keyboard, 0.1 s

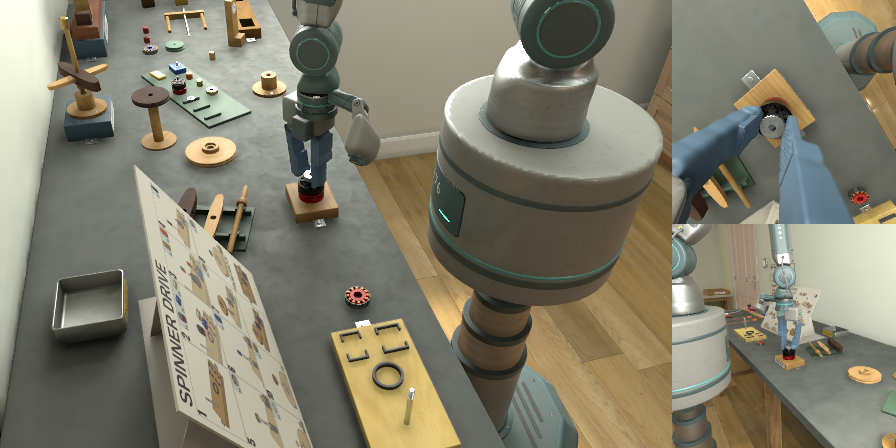R -23 634 898, 0 100 0, 76 0 -64, 27. Base. Camera 704, 1 64 77, 100 -2 0

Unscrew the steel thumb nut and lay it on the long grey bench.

> r1 w3 q13 x27
